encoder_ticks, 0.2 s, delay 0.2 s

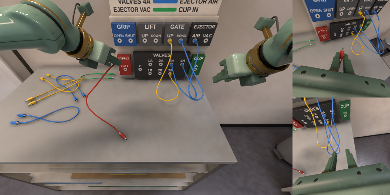R joints 89 59 -55 132 110 -120 100, 494 -240 1050, 57 5 -82, 9 -100 1, 28. L joints 122 47 -97 119 90 -65 66, 562 106 1073, 62 -40 -68, -54 -84 0, 13. Torso joints 250. Base. Head 0 46. Camera 185 0 1285, 69 0 -72, 0 -100 0
3062,2716,1427,3552,3304,685,3191,28,3435,2586,942,3403,3067,1314,2803,13,250,0,0,2048,2048,2571

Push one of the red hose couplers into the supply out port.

3060,2717,1428,3552,3303,686,3189,28,3531,2376,927,3201,3079,1164,3070,0,250,0,0,2048,2048,2570
